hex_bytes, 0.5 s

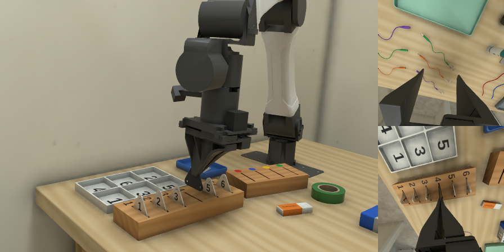R 22 231 668, -3 100 -3, 79 4 61, 1. L 382 190 297, 1 100 0, 71 -1 -70, 75. Camera 311, 1 23 97, 100 -4 0

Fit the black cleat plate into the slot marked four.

7FE7F88387D98027E7FFF800800800800800800000
